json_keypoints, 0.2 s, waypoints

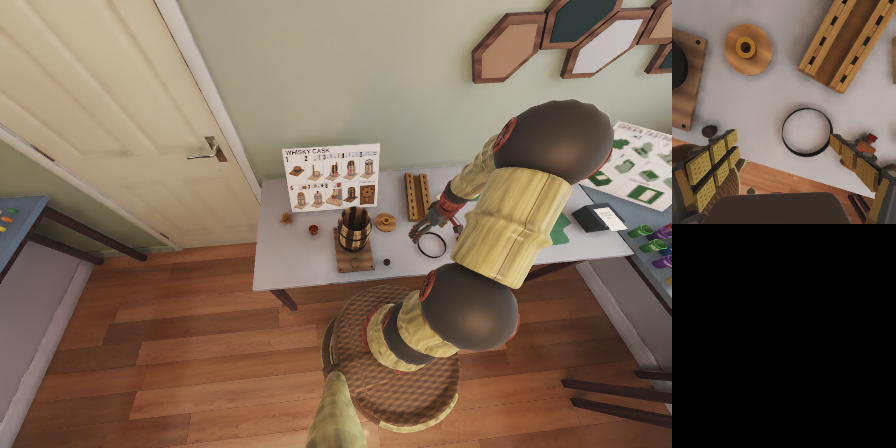R 355 -303 119, 0 2 -100, 19 -98 -1, 132. Base. Camera 39 171 942, 48 -13 -87, -26 -97 0
{"arm": {"points": [354.8, -305.1, 238.8, 340.4, -228.7, 119.9, 369.6, -377.7, 117.6]}, "base": [0.0, 0.0, 0.000]}

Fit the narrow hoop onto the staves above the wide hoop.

{"arm": {"points": [340.4, -340.7, 198.9, 323.3, -266.6, 79.0, 356.4, -414.8, 78.8]}}
